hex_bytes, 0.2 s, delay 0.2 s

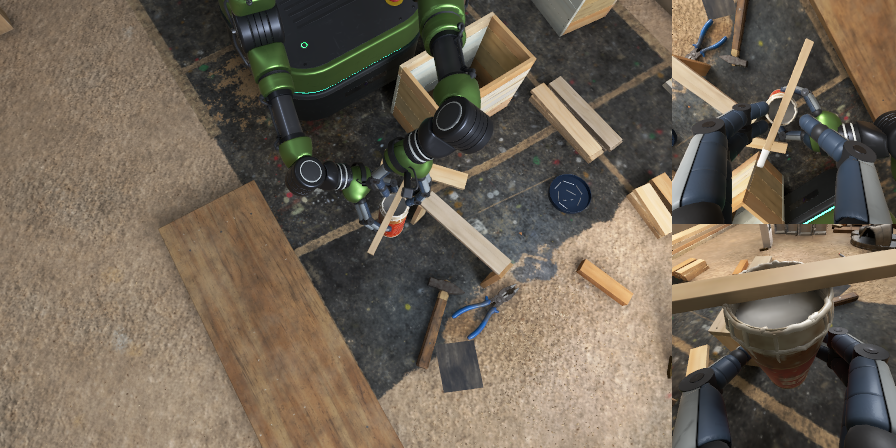R 131 1062 361, 72 50 -48, -56 0 -83, 56, tips 0 -37 145, 12 36 147, -12 38 146. L 126 898 350, -4 98 -20, -98 0 19, 33, tips 0 26 145, 12 -24 147, -12 -24 147. Camera 1233, 0 95 30, 100 0 0

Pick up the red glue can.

83D7127758F3800786AAE800800800800800800800800800800800800800800800BB4800800800800800800800800800
